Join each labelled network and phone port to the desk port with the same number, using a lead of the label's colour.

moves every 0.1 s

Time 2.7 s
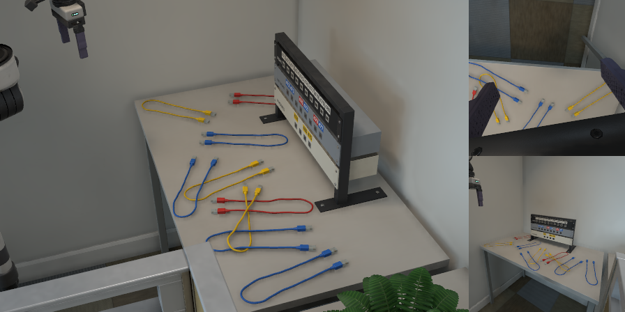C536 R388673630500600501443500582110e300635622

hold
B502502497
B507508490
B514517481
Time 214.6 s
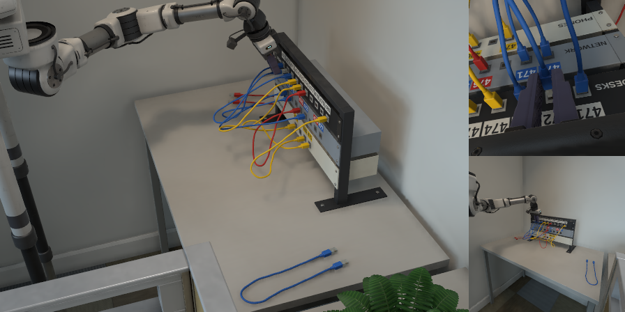C536 R524711661534593510471500596012e416675669

hold
hold
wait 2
R502500501500501500500
R504500502
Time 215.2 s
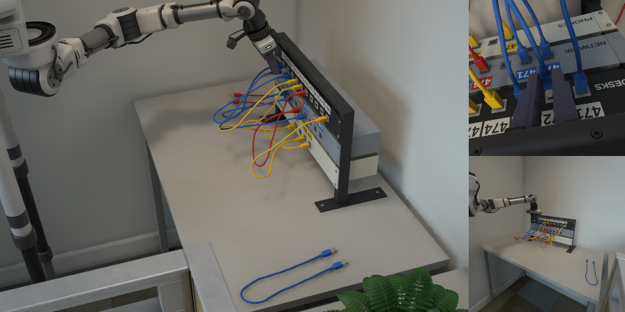C536 R524711661534593510471500596012e416675669

R505501501
R506501501
R507500502
hold
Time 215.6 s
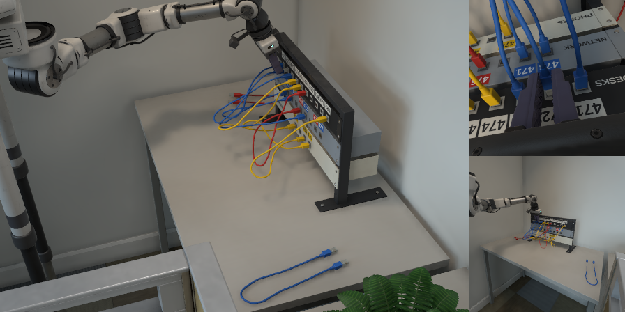C536 R526711662534593510472500596012e418675668

hold
hold
R505501502501500498500
R508500503
R510500504
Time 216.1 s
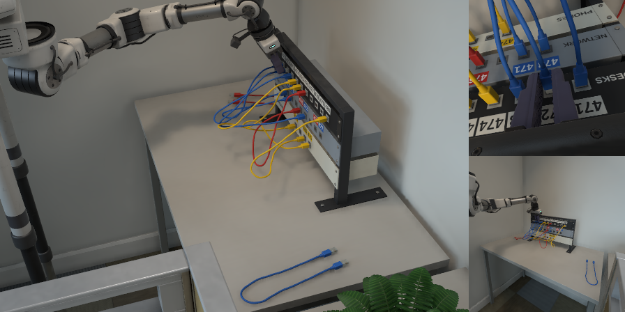C536 R527711662534593510472500596012e419675667

R512500504
R511501504501500497500
R509501503
hold
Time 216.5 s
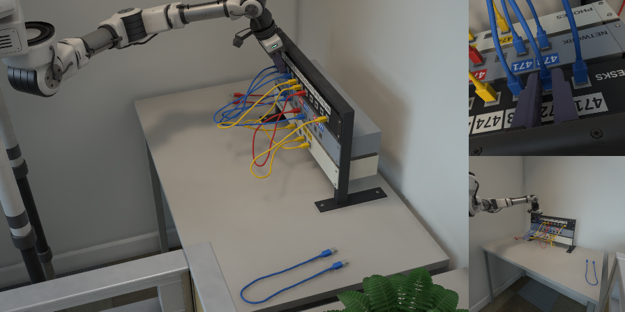C536 R528711662534594510472500596012e420675666

hold
hold
R504501502501500498500e496496502
R499501501500500499500e495498503
R499500500e497500502
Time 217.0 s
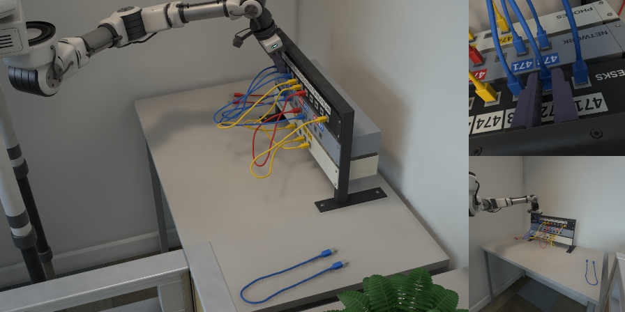C536 R528711662534593510472500596012e420674667

R499500500e498501501
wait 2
R499500500500500500510
R499500500500500500506
hold
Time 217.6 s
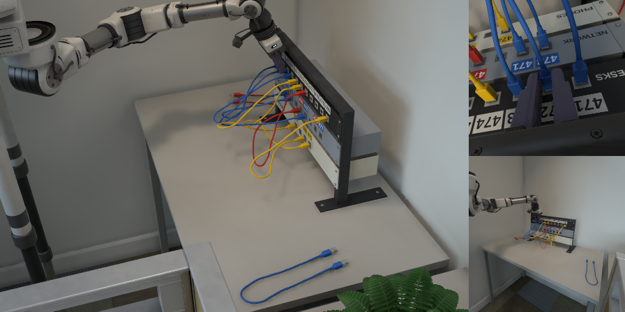C536 R528711662535593510472500596012e419674667

hold
hold
hold
R499498500
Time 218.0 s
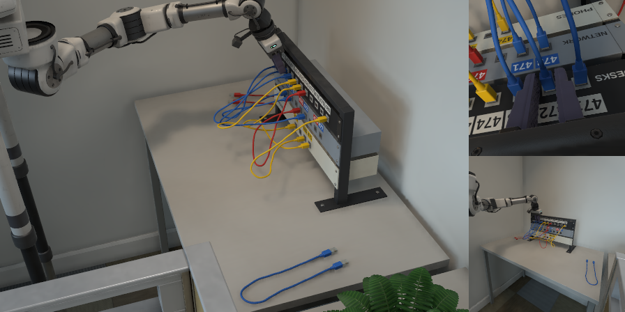C536 R528711662535593510472500596018e419674667

R495488497
R490477493500500500510
R486473483
R482477472500499501500
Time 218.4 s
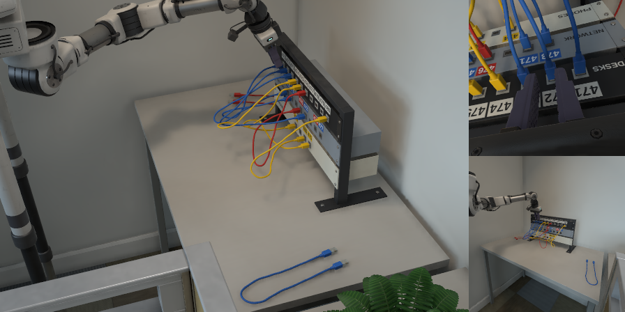C536 R524704659535593510472500596018e417671668

R480483458e495491503
R478487447500499501500e496491502
R478491440499498501500e504494498
R481493437e509494495
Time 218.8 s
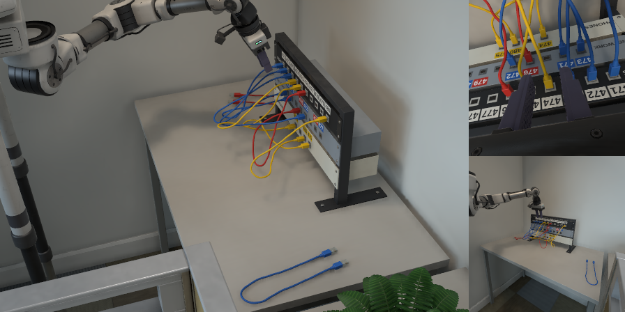C536 R515698639534593511470500595028e416668669

R488497435499498500500e519495489
R494501434500498501500e526495484
R501505434500498501500e534495477
R507509435500498501500e538499472
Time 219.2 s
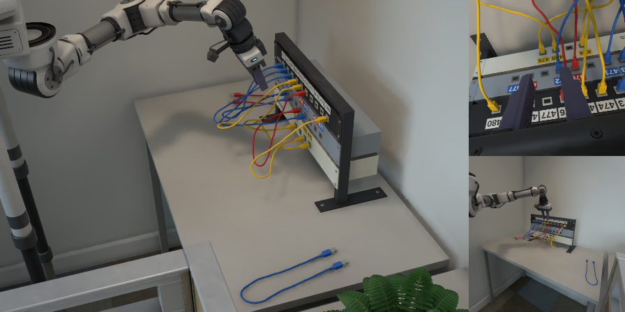C536 R512698612533594512467500594028e426665662

R512511436499498501500e540500467
R514514437499498501500e540500462
R515514438500498501500e539501458
R515513438500498500500e537501455
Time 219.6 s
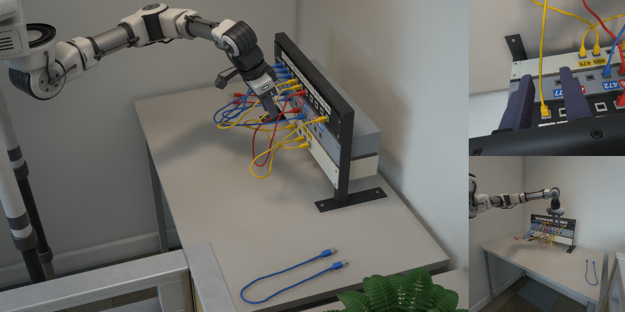C536 R518703586531594513464499593028e443666647

R515512437499498500500e533502454
R515515437499498500500e531505450
R516518439500498500500e528505447
R516521442500498500500e524507447
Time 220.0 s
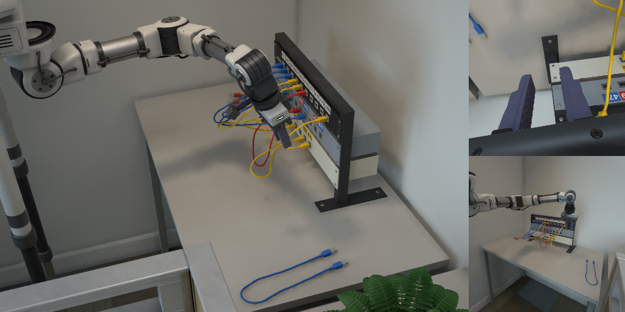C536 R524709560531594513461500592028e456667626

R516525450500498500500e518510452
R515526459e513511458
R514529468500499500500e508513466
R514529473499499500500e507513468
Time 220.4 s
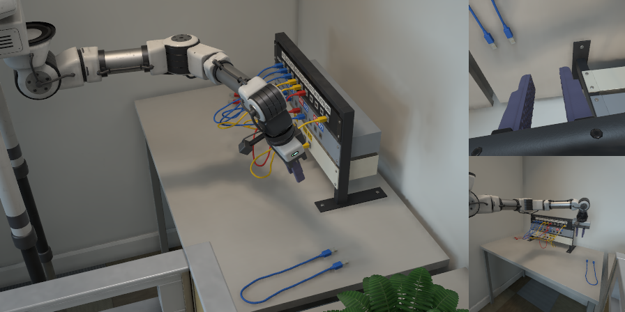C536 R530720542530594514458499591028e462671608

R513532477e504514473
R513534480500499500500
R513534483
R513536485500499499500
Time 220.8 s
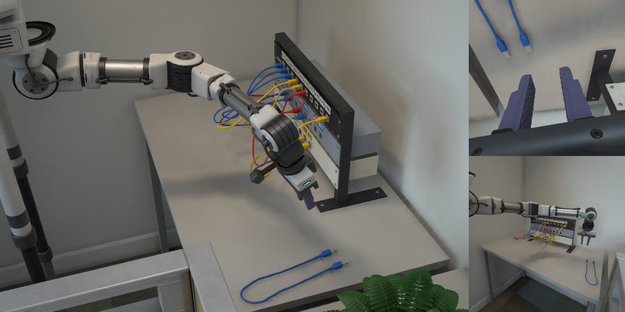C536 R536733533529595515457499590028e463678596

R513536486
R513536486500499500500
R511533487500499500500e497512472
R509527490e497509477
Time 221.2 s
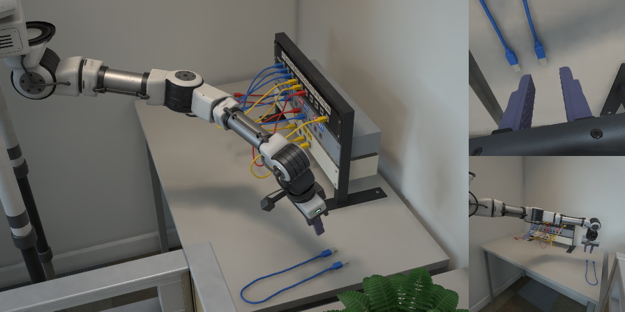C536 R541748527528595515456499590028e462684584

R506515494
hold
hold
hold
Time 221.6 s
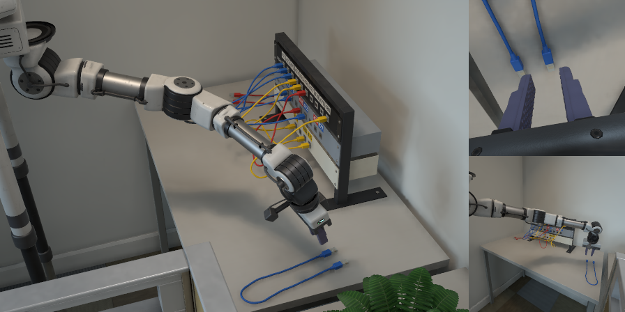C536 R543752525529595515456500590028e462686580

hold
R503509502502500495500
R506518504504501490500
R507526505506501487500
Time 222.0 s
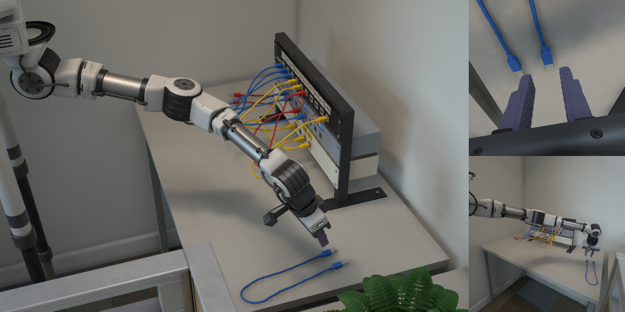C536 R544756526535592517456500590028e462688581

R508526504507501486500
R506525502506501488500
R505521503504501492500e497509495
R504519503502500495500e497507495
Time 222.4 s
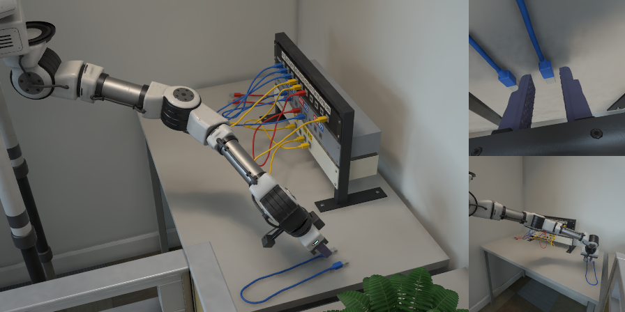C536 R547766528550583524457500590028e460693579

R503516501
R501511500
hold
hold
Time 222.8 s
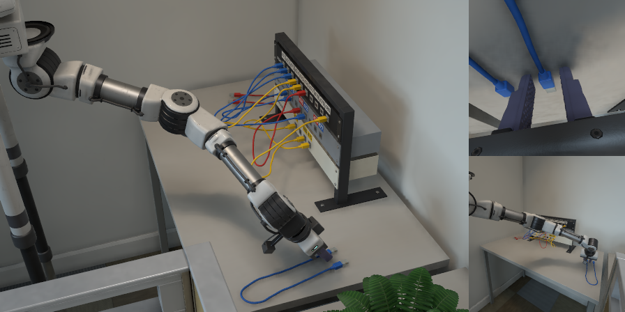C536 R547768528552582525457500590028e459694578

R501504500
R501501500500500501472
hold
hold
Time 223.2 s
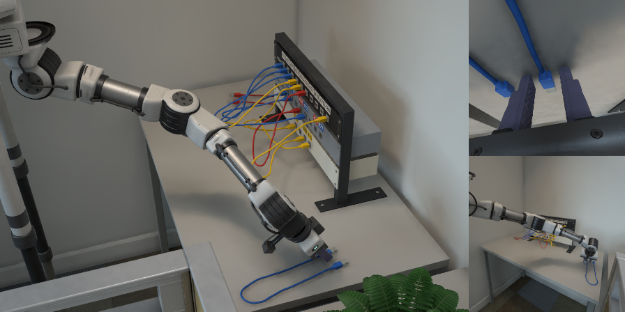C536 R547768528552582525457500590023e460694578

hold
R500500502500500500500
hold
hold
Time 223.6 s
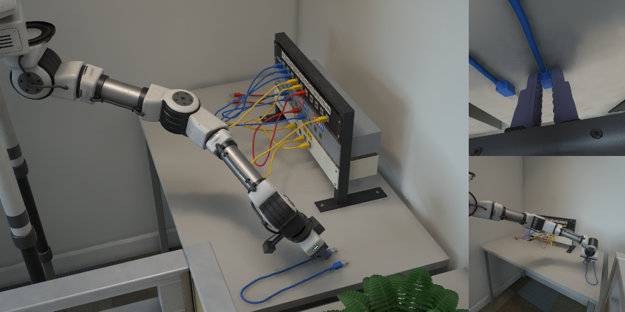C536 R548768528552582525457500590012e460694578

hold
R493489506
R483479513500501500500
R470478525499502500500e505487556
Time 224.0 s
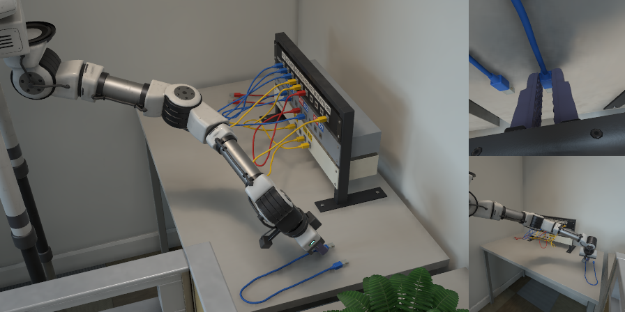C536 R545764531552582524458500591012e461692585

R459485535500503501500e499488566
R453487541500503501500e494489568
R452485542500503501500e488489567
R455479543500503500500e485487562
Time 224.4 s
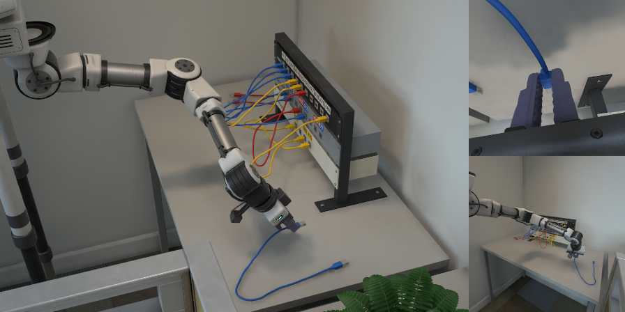C536 R527758546553582522462501592012e459688613

R458474543500503500500e482484557
R463468543500503501500e479479554
R467463543500502501500e476476551
R470459542500502501500e473471549
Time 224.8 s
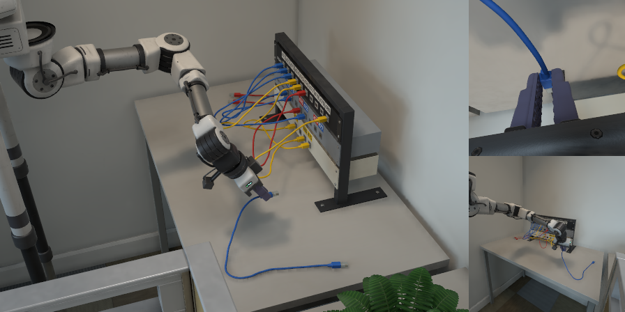C536 R511746563554582519466501594012e450680636

R473457542500503500500
R480456544501503500500
R490458546501502500500
R510466546500502500500e468476530
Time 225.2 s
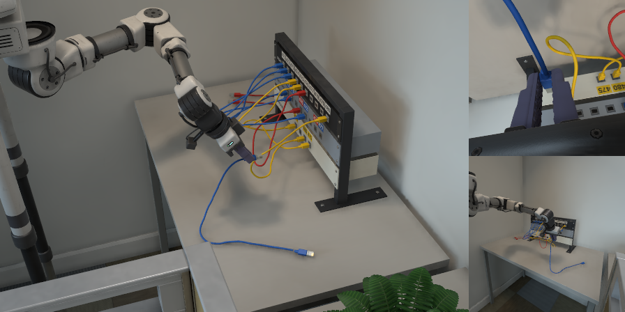C536 R503729581555582517469500595012e437669654

R530475544500502500500e477481519
R546484539e489490509
R551491530e503498497
R549500516500499500500e514502488
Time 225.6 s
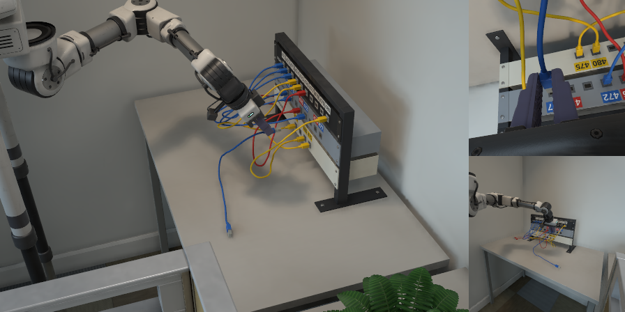C536 R519721597554582516471500596012e431664659

R543509504e519508484
R536515501e518511484
R530519504e514513487
R525521506e510513490
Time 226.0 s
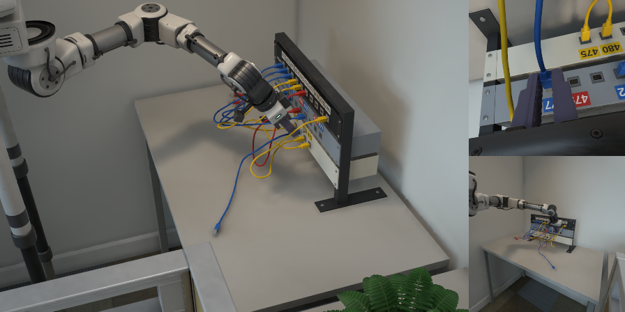C536 R534726599554582517470500595012e438668652

R522516506
R513510503
hold
R500501500
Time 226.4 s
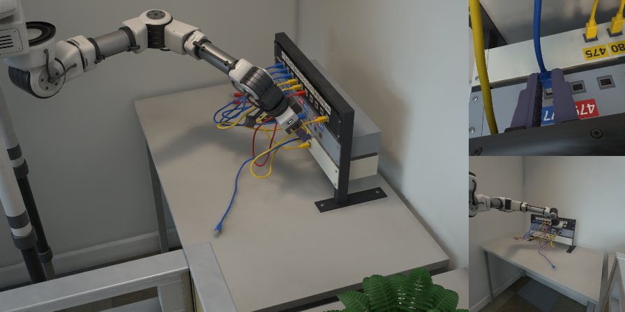C536 R540731601554582517470500595012e440670650

hold
hold
hold
hold
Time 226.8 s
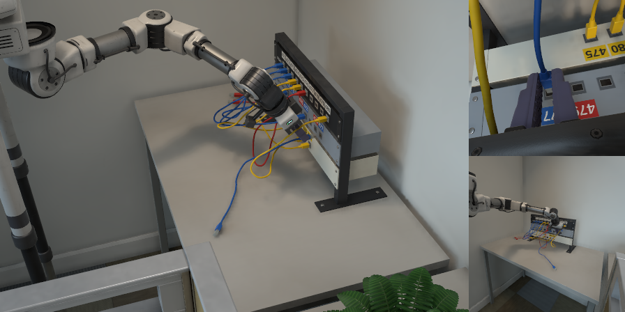C536 R540731601554582517470500595012e440671650

R504500500501500500500
R508500500
R510501500
R509502501
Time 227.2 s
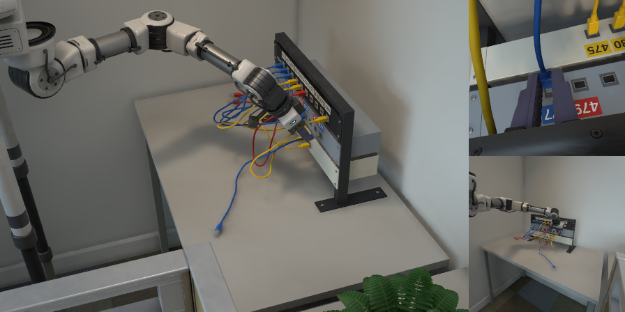C536 R543731601554582518470499595012e442671648

R507501502
R506500502
R506500502
R503500501501500499500
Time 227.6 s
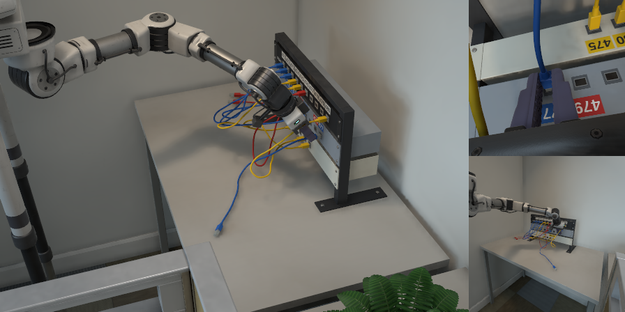C536 R545731602554582517470499595012e443671647

hold
hold
R505500502
R509500503500500499500
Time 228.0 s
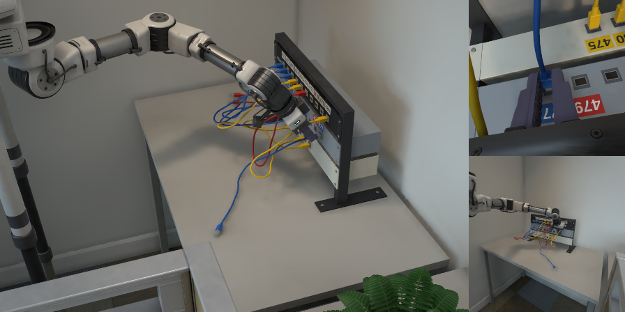C536 R545731602554582518470499595012e443672647

R510500503
R511500504
R510500503501500498500
R509500503
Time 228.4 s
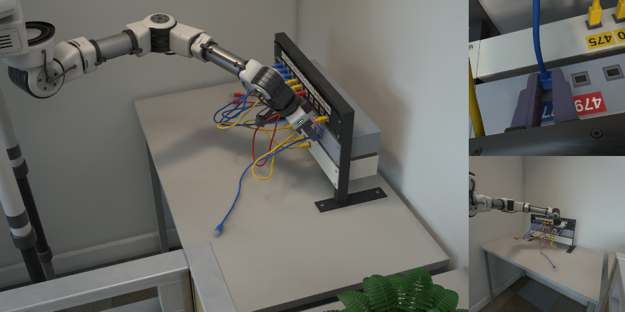C536 R547731602554582518470499595012e444672646

hold
R508500503500500497500
hold
hold
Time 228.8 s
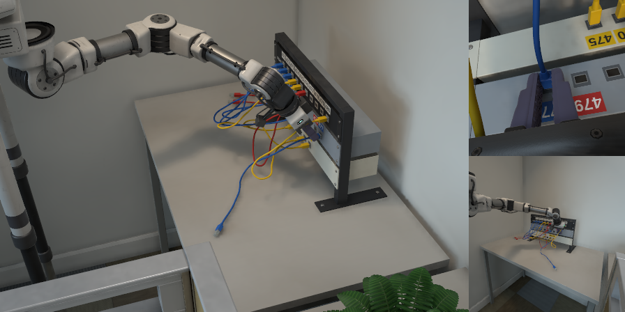C536 R547731602554582518470499595012e444672646

R504500501500500499500
R500500500e498496502
R499500500500500500500
hold
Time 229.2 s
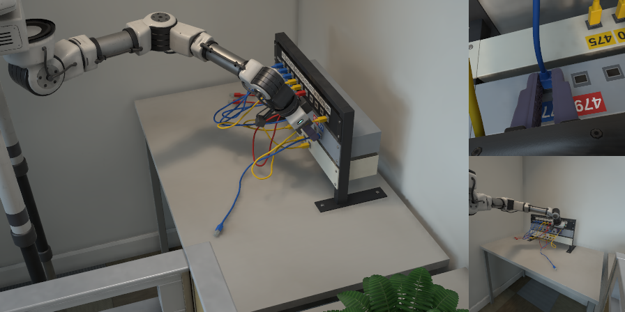C536 R547731602554582518470499595012e444671646

hold
hold
R500500500500500500510
R500500500500500500506
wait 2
